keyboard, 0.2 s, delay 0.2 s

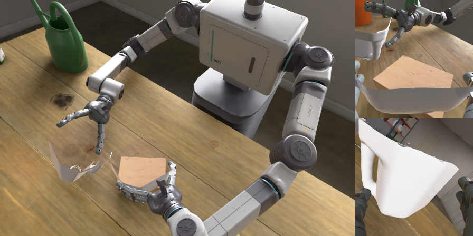R -256 680 510, -28 2 -96, -69 -71 18, 126, tips 0 -75 145, 12 74 147, -12 74 147. L -33 685 384, -49 31 82, 86 0 51, 126, tips 0 83 141, 12 -84 141, -12 -81 142. Camera 797, 6 74 67, 100 -8 0

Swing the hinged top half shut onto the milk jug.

R> a3 r11 s4 q2 j6
